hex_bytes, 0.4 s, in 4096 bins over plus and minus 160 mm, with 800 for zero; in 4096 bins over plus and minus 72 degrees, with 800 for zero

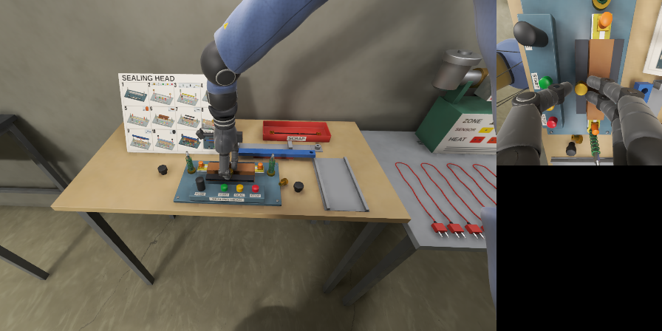R -67 508 513, 0 100 -1, 11 1 99, 24, tips 0 -24 176, 15 22 178, -15 22 178. Base. Head -4 43. Camera 571, 0 69 72, 100 0 0

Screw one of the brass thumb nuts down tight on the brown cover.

8038037F7804804886E7380082A80E8007BA8018007D97FD800800800800800
